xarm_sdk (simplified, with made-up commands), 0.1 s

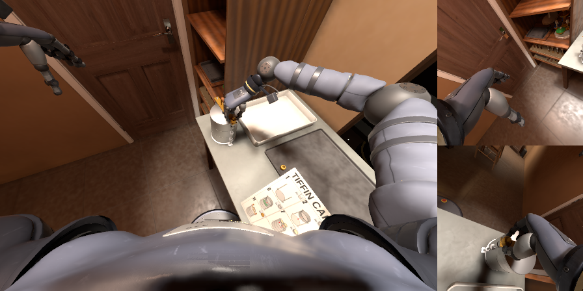R 526 -62 1011, -1 0 -100, -19 98 0, 11, tips 14 27 125, 17 62 125, 7 45 69, -10 42 62, -22 40 56. L 480 401 1242, 0 0 -100, -100 0 0, 96, tips 15 12 123, 21 -106 124, 4 -106 125, -13 -107 122, -28 -104 102. Base. Camera 117 0 1485, 51 0 -86, 0 -100 0
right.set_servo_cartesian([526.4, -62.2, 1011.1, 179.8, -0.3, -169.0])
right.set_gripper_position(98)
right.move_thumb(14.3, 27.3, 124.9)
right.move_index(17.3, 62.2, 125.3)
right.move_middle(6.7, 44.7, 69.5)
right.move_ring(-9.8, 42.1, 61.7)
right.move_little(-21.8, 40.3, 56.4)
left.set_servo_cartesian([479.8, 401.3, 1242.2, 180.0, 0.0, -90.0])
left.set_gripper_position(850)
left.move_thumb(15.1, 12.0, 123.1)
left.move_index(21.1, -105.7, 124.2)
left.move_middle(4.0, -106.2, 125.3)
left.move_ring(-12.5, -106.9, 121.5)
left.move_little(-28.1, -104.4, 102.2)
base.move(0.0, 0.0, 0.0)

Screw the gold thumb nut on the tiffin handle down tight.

right.set_servo_cartesian([526.1, -62.7, 1010.9, 179.8, -0.3, -169.0])
right.set_gripper_position(100)
right.move_thumb(15.7, 24.8, 123.9)
right.move_index(14.9, 65.7, 124.8)
right.move_middle(6.7, 44.6, 68.6)
right.move_ring(-9.8, 42.1, 60.9)
right.move_little(-21.6, 40.3, 56.5)
left.set_servo_cartesian([479.7, 401.0, 1242.4, 180.0, 0.0, -90.0])
